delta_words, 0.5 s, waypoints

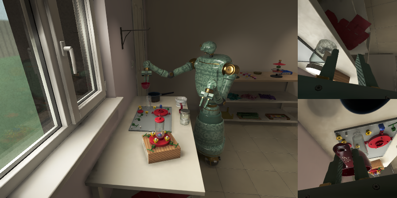R -45 496 1764, -6 81 -59, 99 0 -10, 20. L 444 605 1324, -42 83 -37, 76 10 -64, 34. Base. Camera 1525, -1 37 93, 100 4 0

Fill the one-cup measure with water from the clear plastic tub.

R right 0 tipaway 0 close 20 L near 1 B478477497
